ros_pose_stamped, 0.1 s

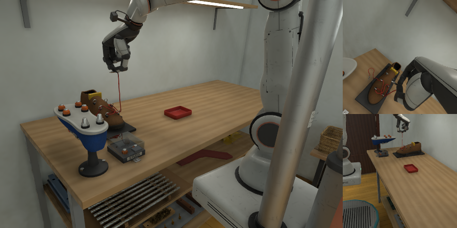R 611 238 244, 0 -1 -100, 97 26 -1, 0, tips 25 56 155, 27 74 157, 10 63 92, -14 60 82, -31 58 74. Base. Camera -253 597 445, 75 -55 -37, -58 -82 4
pose: {position: {x: 0.6110, y: 0.2381, z: 0.2443}, orientation: {x: 0.608, y: 0.794, z: -0.004, w: 0.001}}
gripper: {position: 0.0000}
thumb: {thumb_x: 0.0246, thumb_y: 0.0561, thumb_z: 0.1553}
index: {index_x: 0.0269, index_y: 0.0736, index_z: 0.1567}
middle: {middle_x: 0.0096, middle_y: 0.0629, middle_z: 0.0921}
ring: {ring_x: -0.0142, ring_y: 0.0602, ring_z: 0.0821}
little: {little_x: -0.0309, little_y: 0.0584, little_z: 0.0745}
base: {forward: 0.0000, left: 0.0000, turn_left: 0.000}

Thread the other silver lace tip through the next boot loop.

pose: {position: {x: 0.6243, y: 0.2584, z: 0.2523}, orientation: {x: 0.598, y: 0.802, z: 0.001, w: 0.000}}
thumb: {thumb_x: 0.0252, thumb_y: 0.0601, thumb_z: 0.1533}
index: {index_x: 0.0276, index_y: 0.0698, index_z: 0.1548}
middle: {middle_x: 0.0095, middle_y: 0.0630, middle_z: 0.0927}
ring: {ring_x: -0.0140, ring_y: 0.0600, ring_z: 0.0825}
little: {little_x: -0.0305, little_y: 0.0584, little_z: 0.0744}
base: {forward: 0.0001, left: 0.0000, turn_left: 0.000}
